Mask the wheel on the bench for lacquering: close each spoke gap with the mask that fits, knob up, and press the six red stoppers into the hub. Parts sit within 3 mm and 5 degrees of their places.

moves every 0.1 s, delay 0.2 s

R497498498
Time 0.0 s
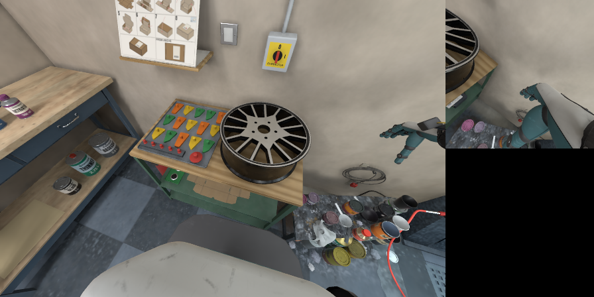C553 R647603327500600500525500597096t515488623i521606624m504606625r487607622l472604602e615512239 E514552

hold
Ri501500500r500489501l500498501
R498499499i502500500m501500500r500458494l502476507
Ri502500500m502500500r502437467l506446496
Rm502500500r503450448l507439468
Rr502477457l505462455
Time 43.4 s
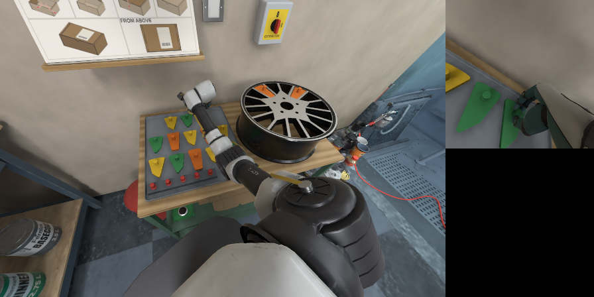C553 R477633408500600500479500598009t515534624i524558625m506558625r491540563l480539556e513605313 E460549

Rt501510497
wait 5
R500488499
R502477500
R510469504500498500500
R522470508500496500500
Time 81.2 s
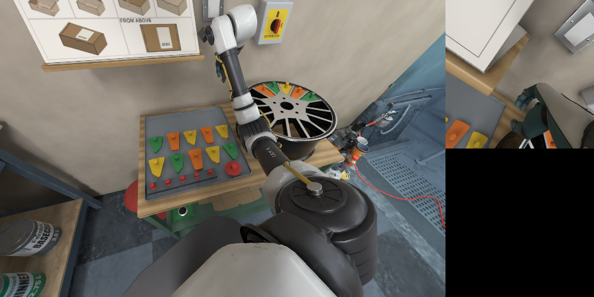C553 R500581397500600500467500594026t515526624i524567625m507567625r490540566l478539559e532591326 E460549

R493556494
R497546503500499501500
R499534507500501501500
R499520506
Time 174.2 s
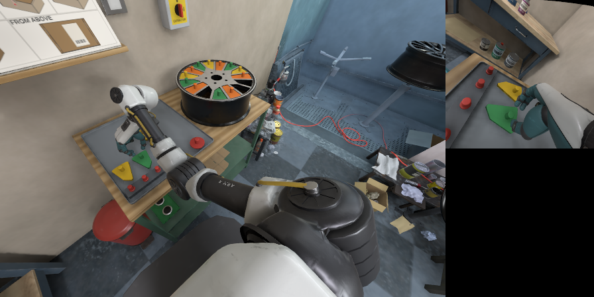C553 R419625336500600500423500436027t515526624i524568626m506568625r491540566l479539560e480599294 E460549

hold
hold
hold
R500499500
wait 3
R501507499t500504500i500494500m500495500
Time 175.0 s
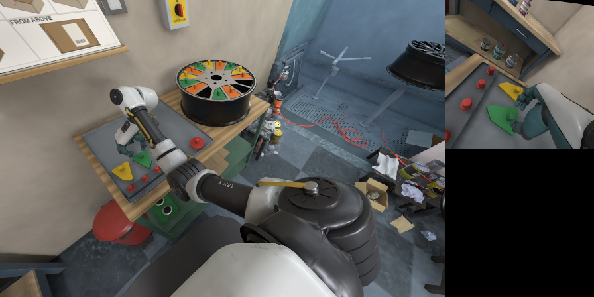C553 R419625335500600500423500436027t515526624i524568626m506568625r491540566l479539560e480599293 E460549

R501515500
R502520499i500494500m500495500
R501516499t500504501i500494500m500495500
R500510499i500494500m500495500
R500503499t500504500i500493500m500495500
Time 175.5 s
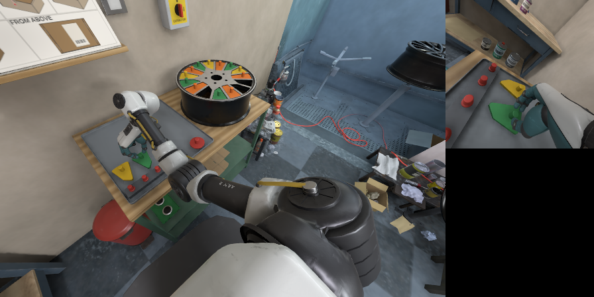C553 R419630336500600500423500436018t515529624i524562626m506563625r491540566l479539560e481601293 E460549

R500499499t500506500i500493500m500495500
Rt500504499i500497499m500499499
Rt501509497i499497498m500498498r500500499l500500499
Rt501513495i498495497m500496497r500500497l500500497
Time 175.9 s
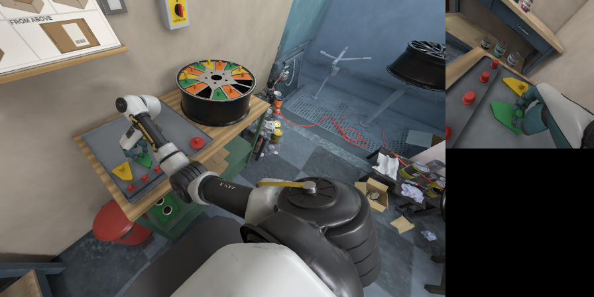C553 R419633336500600500423500436011t515532625i524556627m506558626r491540566l479539560e482601293 E460549

Rt501514495i498494497m500494497l501500497
Rt501512496i498493497
Rl501499499
Rm500496499l501499499
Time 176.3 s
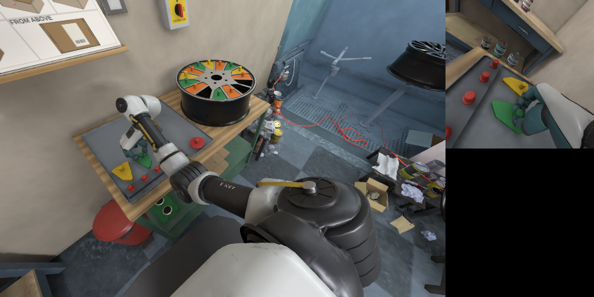C553 R419633336500600500423500436008t515534624i524556626m506558625r491540564l479539557e482602293 E460549

Ri499494498
Rt501512497l500499498
Rm499495498
hold
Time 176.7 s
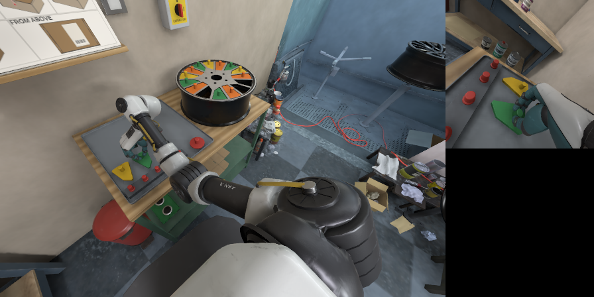C553 R419633336500600500423500436009t515534624i524556626m507559625r491540563l480538556e482602293 E460549

hold
hold
hold
R500488498
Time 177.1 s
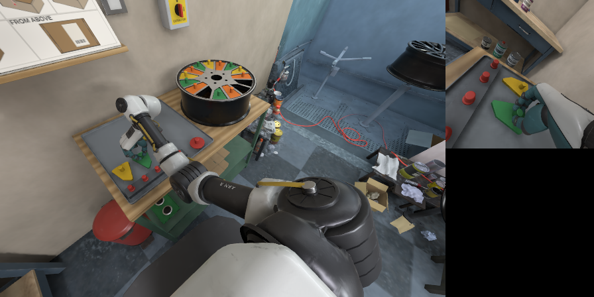C553 R419633336500600500423500436008t515534624i524556626m506559625r491540563l479538555e482602293 E460549

R500476499
R500462505501504500500
R501457512500509500500
R505455523500517500500
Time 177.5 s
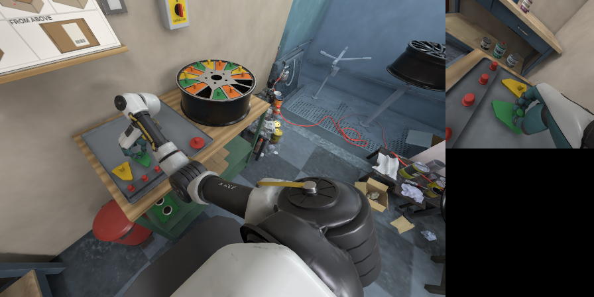C553 R419628336500600500423500436008t515534624i524556626m506559625r491540563l479538555e481600294 E460549

R509457530500523500500
R514460535500527500500
R517463535500528500500
R521466536500529500500
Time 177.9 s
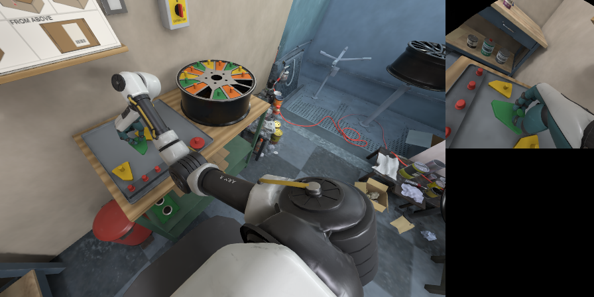C553 R422611346500600500410500457008t515534624i524556626m506559625r491540563l479538555e482595301 E460549

R523468535500529500500
R526470535500528500500
R528471534501528499500
R530474534501528499500
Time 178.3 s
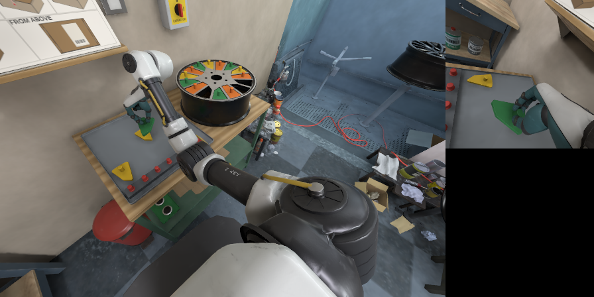C553 R430599360500600500400500494008t515534624i524556626m506559625r491540563l479538555e487593308 E460549

R532475534501528500500
R535477535500528500500
R537478534500528500500
R539480533500528500500
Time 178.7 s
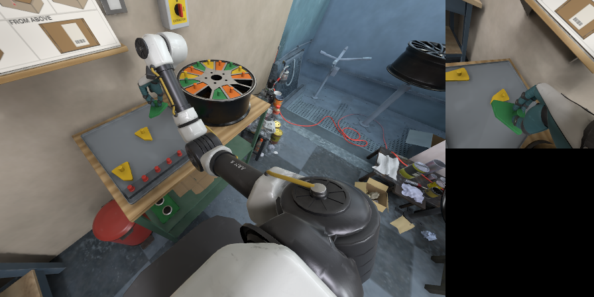C553 R440590372500600500404500527008t515534624i524556626m506559625r491540563l479538555e492591313 E460549

R541481533501528500500
R543483533501527499500
R545485534500527499500
R547486533500527499500
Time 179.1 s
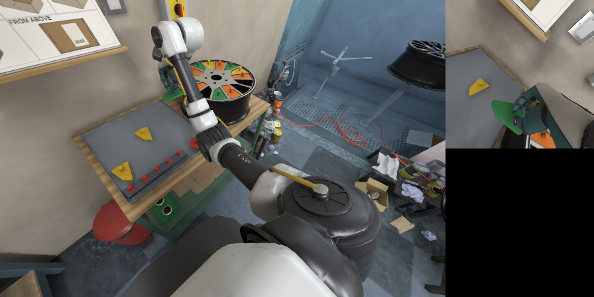C553 R455583386500600500421500561008t515534624i524556626m506559625r491540563l479538555e499587320 E460549

R548489533500527500500
R549490532501526500500
R552492532501525500500
R552495531501524499500
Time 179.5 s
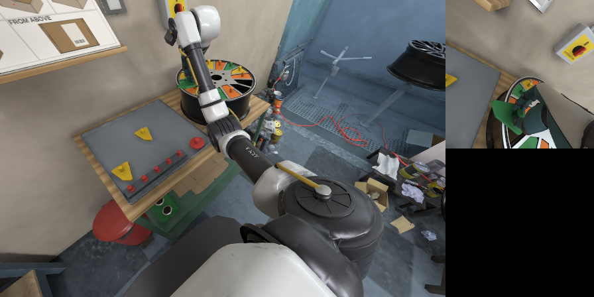C553 R473578400500600499448501585008t515534624i524556626m506559625r491540563l479538555e506583326 E460549

R554497532500524499500
R555499531500524499500
R556502530501523500500
R555505530501522500500
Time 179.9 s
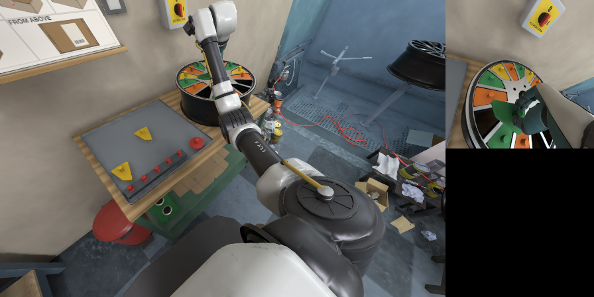C553 R496577415500600499483501599008t515534624i524556626m506559625r491540563l479538555e517576331 E460549

R556508530501521500500
R555510528500519499500
R554513526501518499500
R545515522501515499500
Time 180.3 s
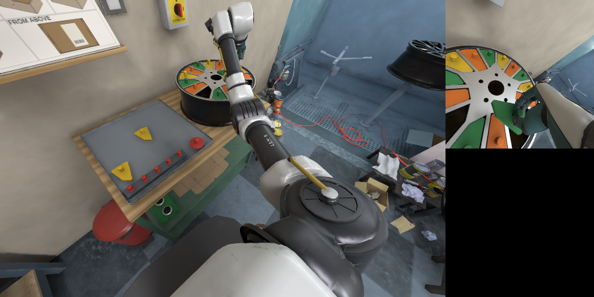C553 R518580427500600499513501599008t515534624i524556626m506559625r491540563l479538555e524570335 E460549

R535518517501512500500
R519519508
R507520502
R500513498
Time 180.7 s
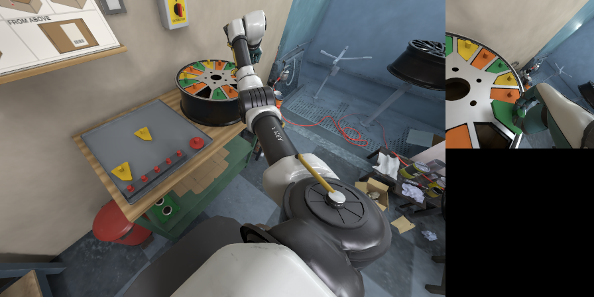C553 R535587436500600499531501595008t515534624i524556626m506559625r491540563l479538555e527563336 E460549

hold
hold
hold
R500498497
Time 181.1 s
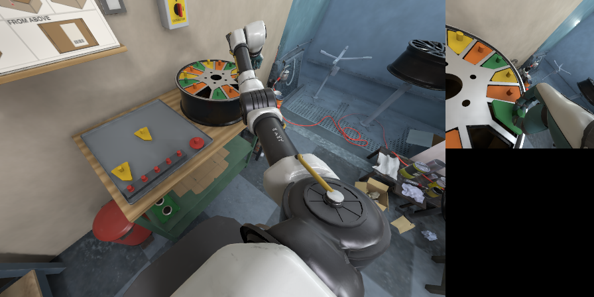C553 R535591437500600500532500595008t515534624i524556626m506559625r491540563l479538555e528566336 E460549

hold
R500500496
R499501495
R499502495
R500502496
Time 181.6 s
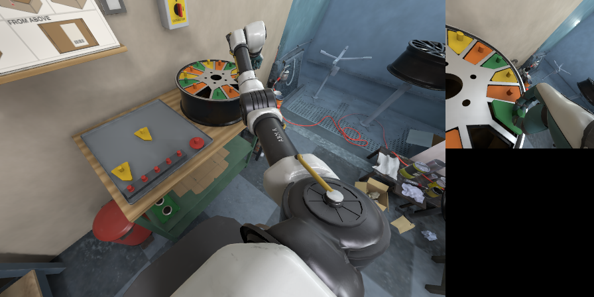C553 R535592436500600500532500595008t515534624i524556626m506559625r491540563l479538555e528567336 E460549

R500502498
R500503498
R500503498
R500502497
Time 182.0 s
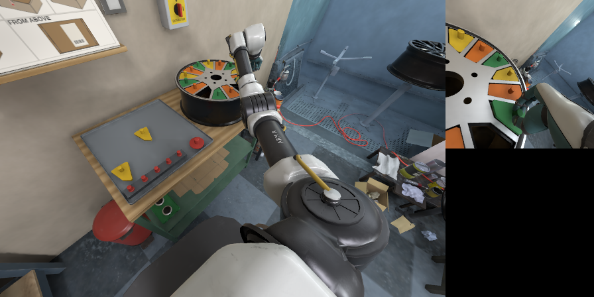C553 R535594436500600500532500595008t515534624i524556626m506559625r491540563l479538555e528568335 E460549

R500503497
R500505497
R500504498
hold
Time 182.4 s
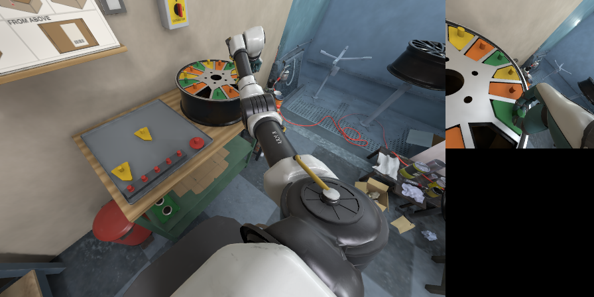C553 R535595436500600500532500595008t515534624i524556626m506559625r491540563l479538555e529569335 E460549

hold
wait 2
R500498497
R500498496
hold
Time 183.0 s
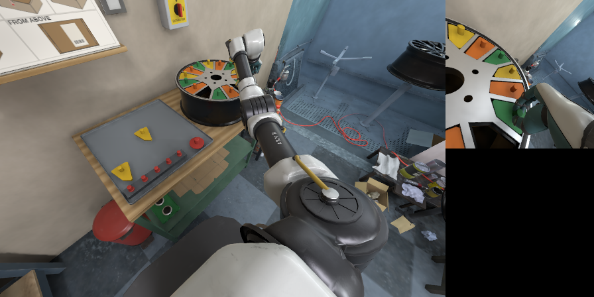C553 R535597436500600500532500595008t515534624i524556626m506559625r491540563l479538555e529570335 E460549

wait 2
Rt500506499i499497499m500497499
Rt501500500i500500501m500499500
Rt500498500i500502500m500502500
Rt500496500i500504500m500504500
Rt500492500i500511499m500509500r500500501l500500501
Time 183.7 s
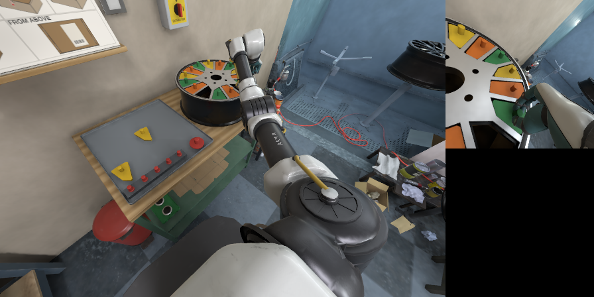C553 R535597436500600500532500595010t515533625i524557626m506559626r491540563l479538555e529571335 E460549

Ri500511499m500509500r500500502l500501503
Rt500496500i499507500m500505500l500500503
Ri499501500m500501500
Rt500501500r499500501l500500501
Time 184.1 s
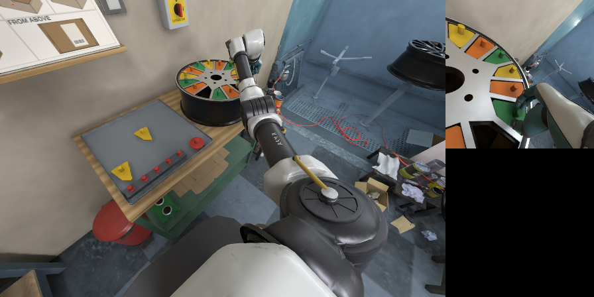C553 R535597436500600500532500595027t515526625i524568625m506568626r491540565l479538556e529571335 E460549

Rl500501501
R500497497
Rl500501501
R500491497
R500483498l500500501
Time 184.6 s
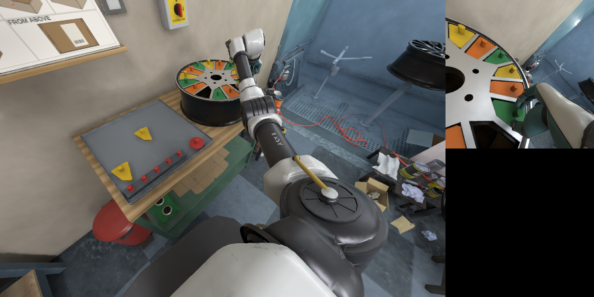C553 R535597435500600500532500595027t515526625i523567625m506568626r490540566l479538558e529571335 E460549

R499472495
R497464489
R494464481
R490472471500501500500
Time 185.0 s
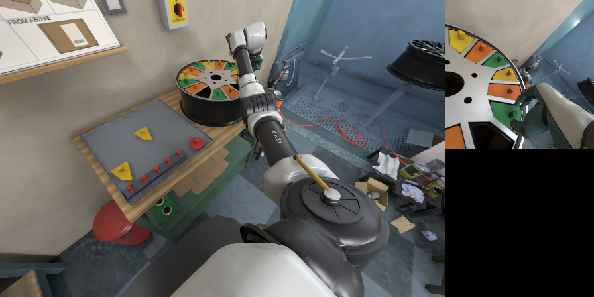C553 R535588434500600500532500595026t515526625i523567625m506568626r490540566l478539559e529568335 E460549

R487485463
R485494457500502500500
R485501456
R485505457499501500500
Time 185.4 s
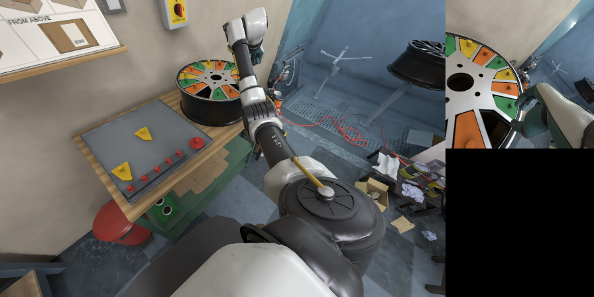C553 R531581424500600500533500595026t515526625i523567625m506568626r490540566l478539559e531574334 E460549

R487506464499501500500
R490505472
R493504482
hold
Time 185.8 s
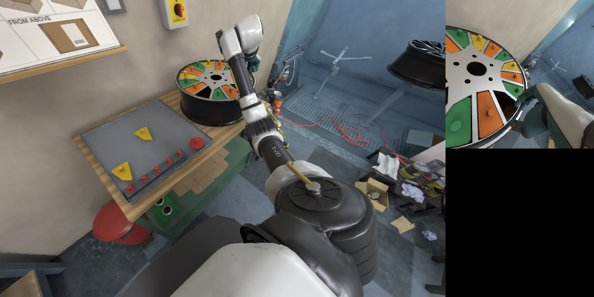C553 R526583409500600501534499594026t515526625i523567625m506568626r490540566l478539559e536587329 E460549

hold
R500498498
hold
hold
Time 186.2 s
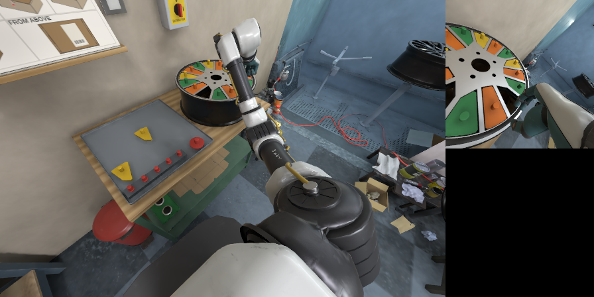C553 R525584406500600500535500594026t515526625i523567625m506568626r490540566l478539559e537590327 E460549

hold
hold
R500498500
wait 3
B500500501
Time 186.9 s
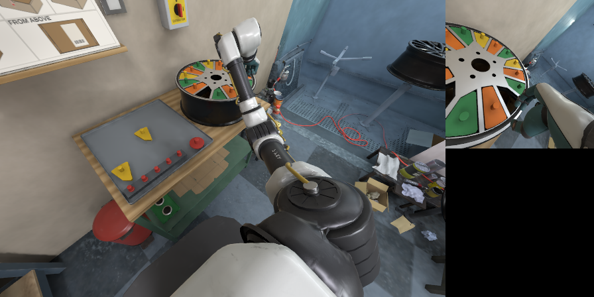C553 R525584407500600500534500594026t515526625i523567625m506568626r490540566l478539559e537589327 E460549

B500502509
B500504524
B500508541
B500510555
R498497498 B501513565
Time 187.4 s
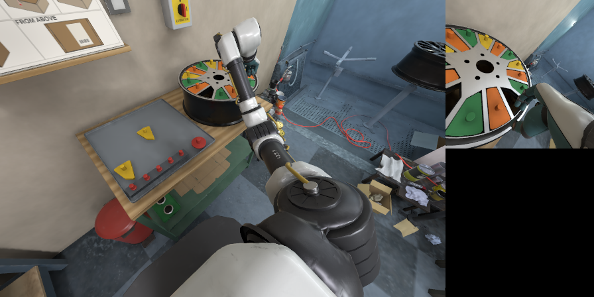C553 R525584406500600500534500594026t515526625i523567625m506568626r490540566l478539559e534589328 E460549

B501513570
B500514571
B500512566
B500511557
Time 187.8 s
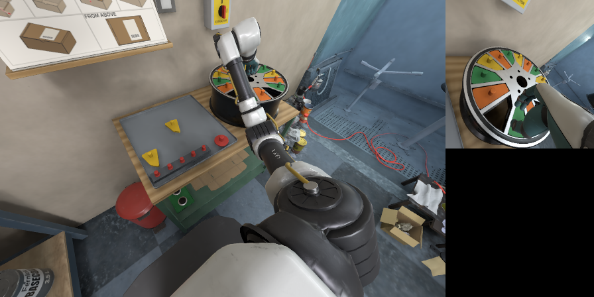C553 R525584406500600500534500594026t515526625i523567625m506568626r490540566l478539559e536589327 E460549

B500508543
B500505528
hold
hold
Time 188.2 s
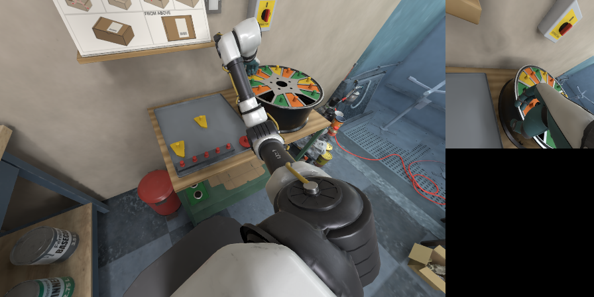C553 R525584406500600500534500594026t515526625i523567625m506568626r490540566l478539559e537589328 E460549

hold
hold
hold
hold
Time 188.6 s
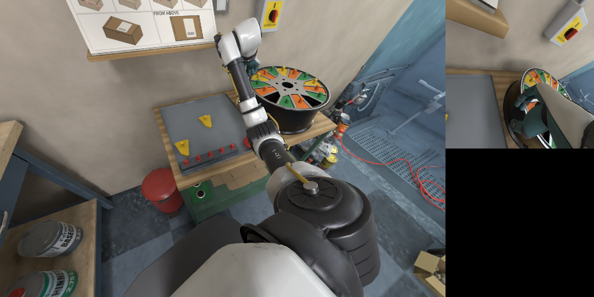C553 R525584407500600500535500594026t515526625i523567625m506568626r490540566l478539559e537589327 E460549

hold
hold
R495505496
R489514492500499500500
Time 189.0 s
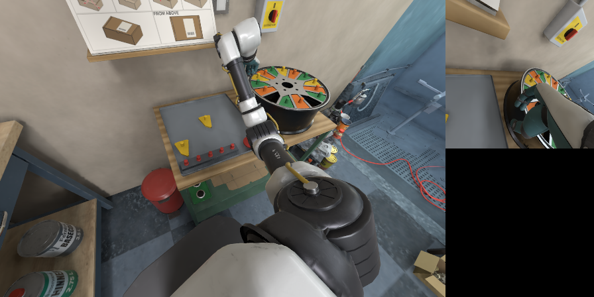C553 R525584406500600500534500594026t515526625i523567625m506568626r490540566l478539559e537589327 E460549

R481525488
R475532486500500500500
R468537485500502500500
R462541486500504500500
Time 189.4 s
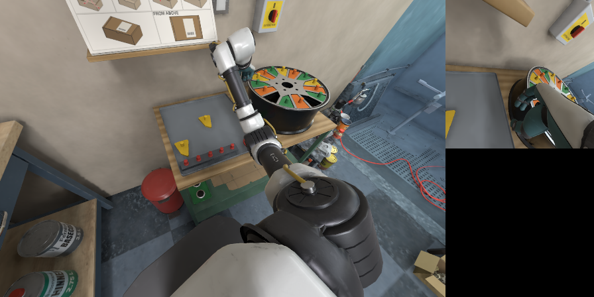C553 R519593403500600500534500594026t515526625i523567625m506568626r490540566l478539559e535596324 E460549

R458540488500507500500
R456539492500510500500
R455535496500512500500
R455533500501513500500
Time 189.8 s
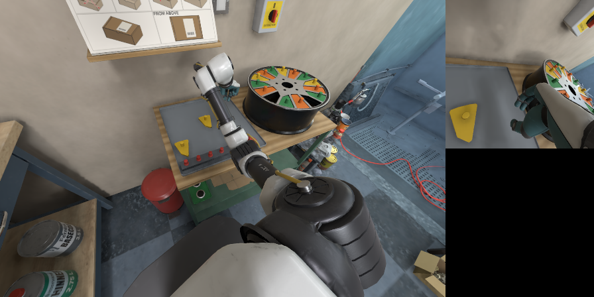C553 R503609399500600500542500591026t515526625i523567625m506568626r490540566l478539559e521605315 E460549

R459528503501512500500
R466524504500511500500
R476517503500509500500
R484512502501506500500
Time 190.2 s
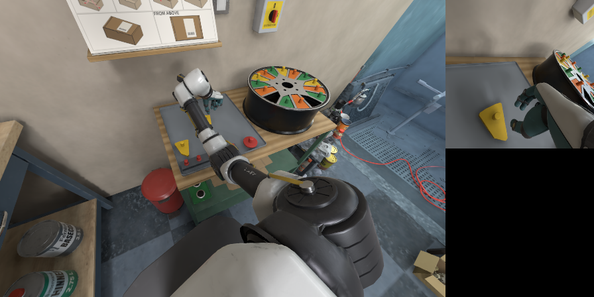C553 R489620400500600500555500584026t515526625i523567625m506568626r490540566l478539559e508604312 E460549

R491505500501503500500
hold
R500498499
hold
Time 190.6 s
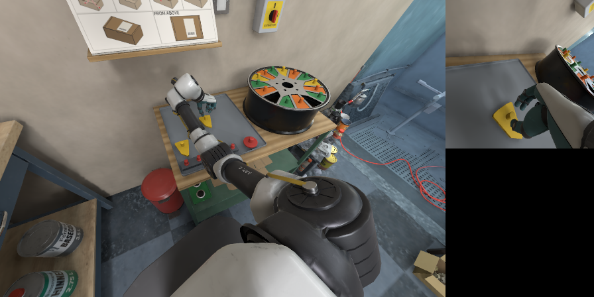C553 R483625401501600500561500579026t515526625i523567625m506568626r490540566l478539559e501601311 E460549

hold
hold
R500507499t500506500i500495500m501494500
R499515499
R499520498t500506500i500495500m500494500
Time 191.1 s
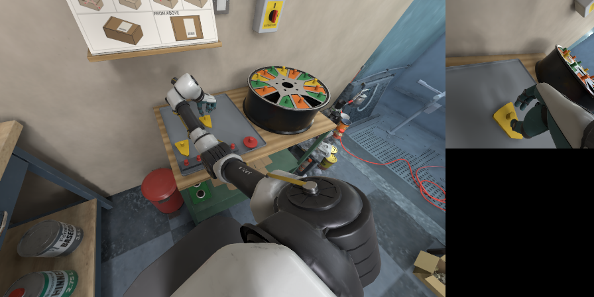C553 R483625401500600500561500579026t515526625i523567625m506568626r490540566l478539559e501601311 E460549

R500515498500500501500t500506500i500494500m500494500
R500509498t500506500i500495500m500494500
R500503499t500504500i500494500m500497500
Rt500505498i500498499m500498499
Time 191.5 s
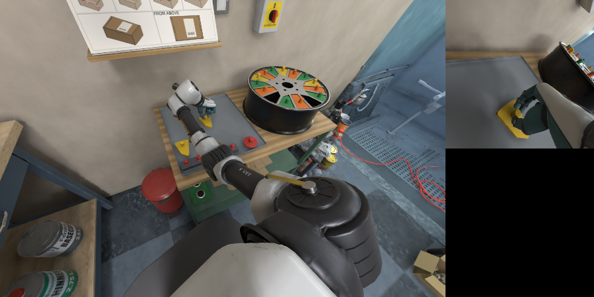C553 R483632401500600500561500579012t515534625i524560626m506560626r490540566l478539559e502603310 E460549

Rt501510496i499497498m499496497r500501498l501501499
Rt501514495i499496498m499494497r500500497l501501497
Ri499495498
Rm500495498r500500497l501500497
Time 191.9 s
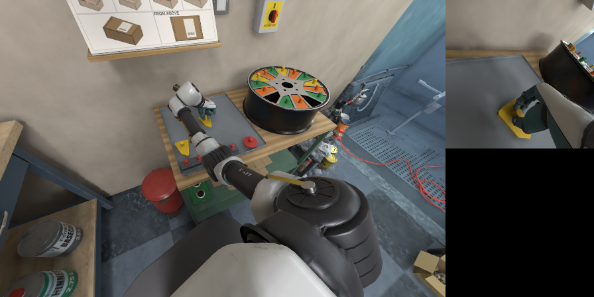C553 R483633401499600500561500579009t515535625i524559625m506559625r490540565l479539559e502603310 E460549

Rl501499499
Rl501499499
Rl501499499
hold
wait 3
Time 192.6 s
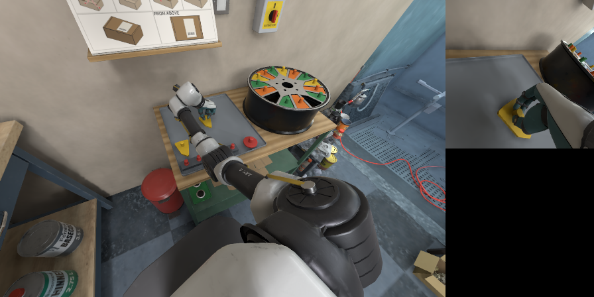C553 R483633401500600500561500579009t515535624i524559625m506559625r490540561l479538555e502603310 E460549

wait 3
R500488499
R501476499
R504463498500496500500
R508459495500490500500
R515458493500483500500
R522460494500477500500
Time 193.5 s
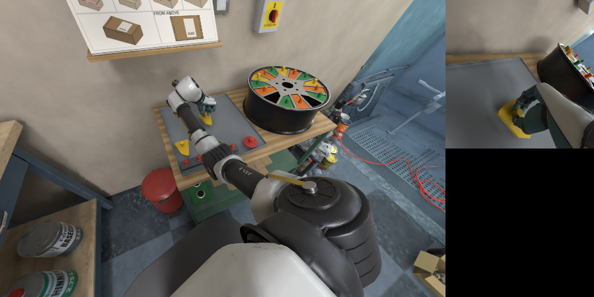C553 R484624401500600500558500581009t515535624i524559625m506559625r490540561l479538555e503602311 E460549

R526462495500473500500
R528463497500471500500
R528463498500472500500
R527465500500473500500
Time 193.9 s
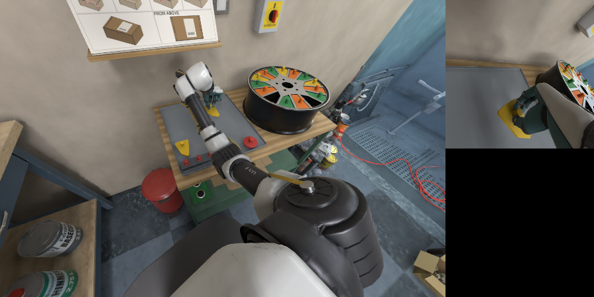C553 R491611399500600500535501594009t515535624i524559625m506559625r490540561l479538555e511604313 E460549

R527467501500473500500
R528470501500474500500
R528471502500475500500
R528472503500476500500
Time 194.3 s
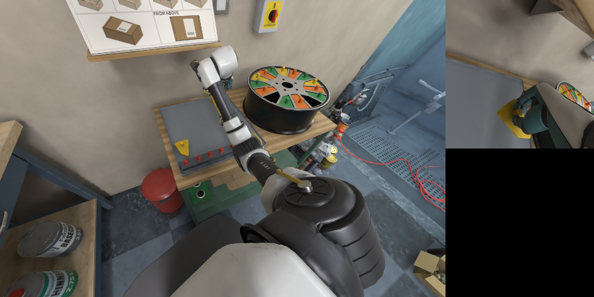C553 R502598400500600500498500600009t515535624i524559625m506559625r490540561l479538555e530601320 E460549

R530473503500476501500
R531475503500475501500
R534476504500475501500
R536478505500474501500
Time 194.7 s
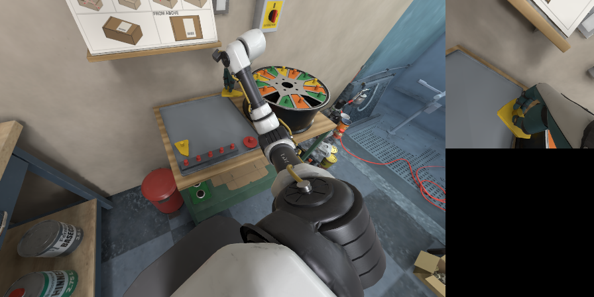C553 R513588401501600500465500594009t515535624i524559625m506559625r490540561l479538555e551591325 E460549

R538480505500475501500
R539484504500475501500
R540488503500476500500
R541492503500477500500
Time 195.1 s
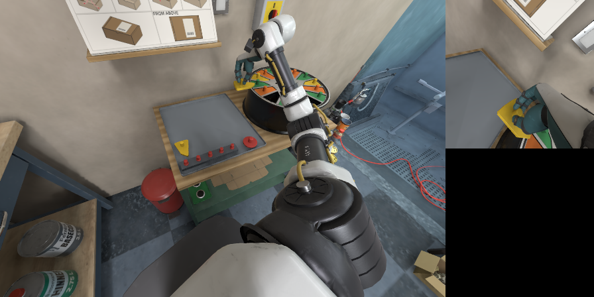C553 R526580403500600500435500576009t515535624i524559625m506559625r490540561l479538555e569576325 E460549

R542498501500478500500
R544503500500478500500
R545509497500479500500
R544514496500481500500
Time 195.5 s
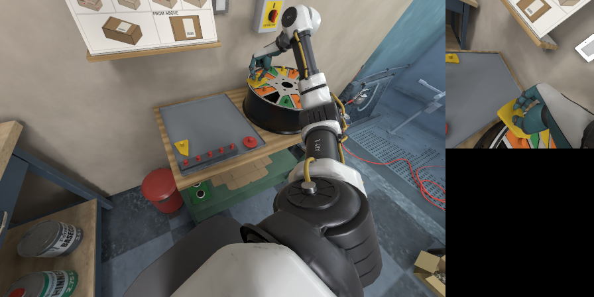C553 R543578405500600500415500552009t515535624i524559625m506559625r490540561l479538555e573567325 E460549

R538519494501485500500
R530522493501489499500
R518522493500494499500
R507519495500497499500
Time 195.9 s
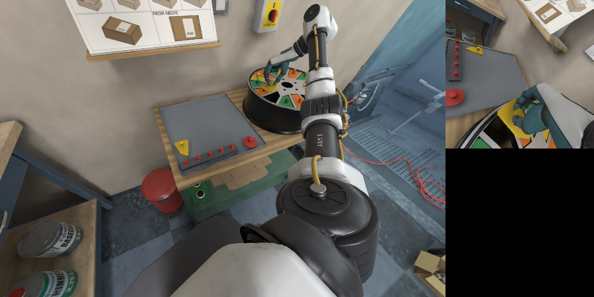C553 R561585405499600500404499527009t515535624i524559625m506559625r490540561l479538555e571562327 E460549

R499512497
hold
hold
hold
